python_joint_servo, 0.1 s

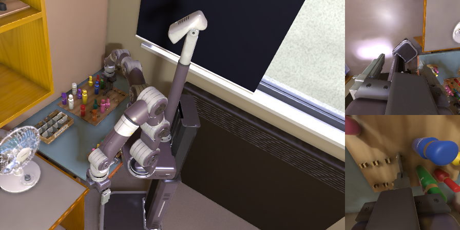R joints 71 72 18 50 -1 41 -127, 225 -677 54, -1 -1 -100, 83 -56 0, 3. L joints 37 -9 14 132 0 42 -2, 251 331 355, 1 1 -100, 59 -81 0, 94. Torso joints 839. Base. Camera 247 931 1426, -24 -69 -69, -97 12 21
right.servo_j([1.243, 1.249, 0.309, 0.868, -0.011, 0.711, -2.212])
right.gripper.move(0.003)
left.servo_j([0.650, -0.150, 0.248, 2.298, 0.008, 0.731, -0.029])
left.gripper.move(0.094)
torso.move(0.839)
base.move(0.000, 0.000, 0.000)

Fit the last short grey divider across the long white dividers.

right.servo_j([1.243, 1.175, 0.321, 0.918, -0.011, 0.723, -2.212])
right.gripper.move(0.000)
left.servo_j([0.653, -0.149, 0.248, 2.297, 0.008, 0.731, -0.032])
